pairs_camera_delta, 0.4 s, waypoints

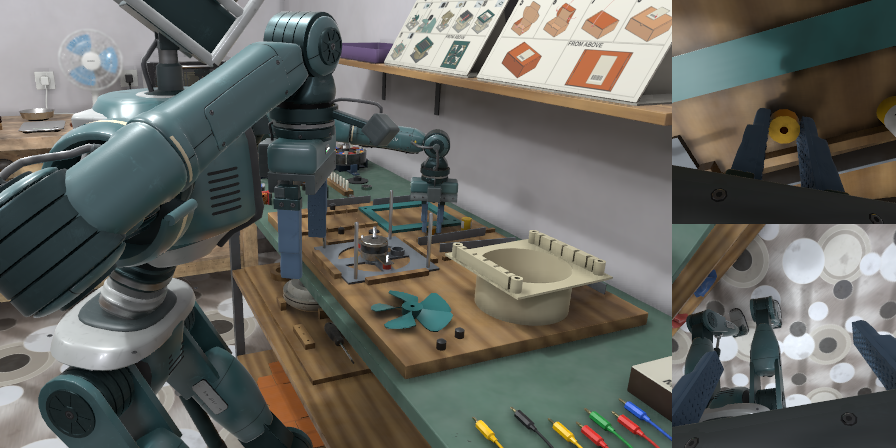R -33 23 649, -1 94 33, -18 32 -93, 110. L 236 8 1473, -1 94 33, 99 5 -13, 24. Base. Camera 1333, 1 -95 -33

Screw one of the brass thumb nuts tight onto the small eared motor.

L: position x=-4 y=-19 z=-27 grip=-24 | base forward=+0 left=+0 turn_left=+0.0
